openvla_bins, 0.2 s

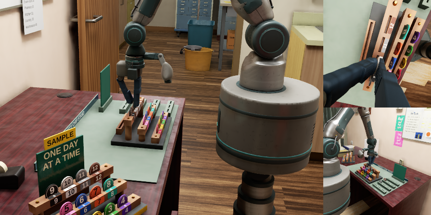R -97 -16 1450, -3 94 34, 99 8 -12, 2. Base. Camera 616, 3 -94 -35

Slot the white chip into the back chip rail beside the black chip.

128 131 130 128 128 128 0 128 128 128
